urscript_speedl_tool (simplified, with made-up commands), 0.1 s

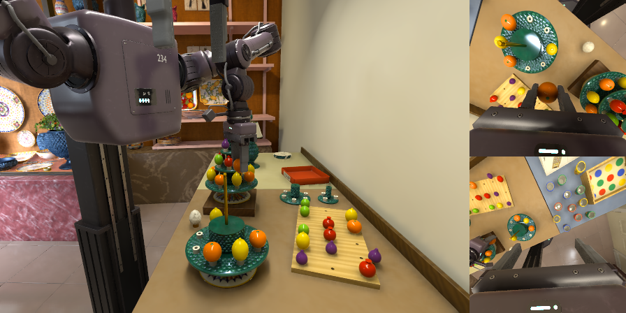R -46 -62 314, 0 100 0, -40 0 -92, 110. L 10 186 625, 1 100 0, -44 0 90, 38. Base. Camera 1290, -1 25 97, 100 2 0

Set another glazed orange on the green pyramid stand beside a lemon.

right: speedl(in_tool([0.001, 0.004, 0.001, 0.00, 0.00, 0.00]), a=5)
right: rq_move(0)
left: speedl(in_tool([0.228, -0.033, 0.032, -0.02, 0.03, 0.15]), a=5)
left: rq_move(190)
set_base([0.000, 0.000, 0.00])
